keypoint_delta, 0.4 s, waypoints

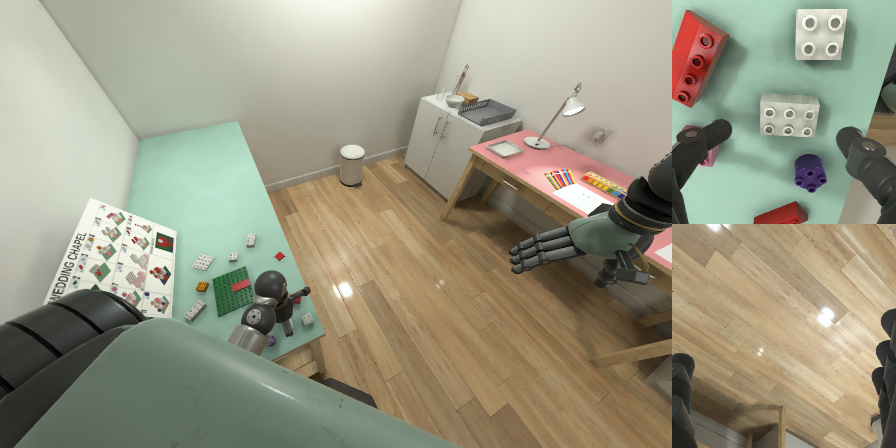R 447 400 226, 0 100 0, -94 0 34, 126, tips 0 -75 145, 23 74 147, 0 74 147, -23 74 147. L -164 748 246, -1 100 0, 42 1 -91, 75, tips 0 47 145, 23 -103 129, 0 -45 147, -23 -99 132. Base. Head 20 49. Camera 799, 0 75 66, 100 0 0

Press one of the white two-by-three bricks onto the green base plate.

R500500501500500499500500499 L501505498501500500499501499t500500500i500500500m500500501r500496497 B500500500
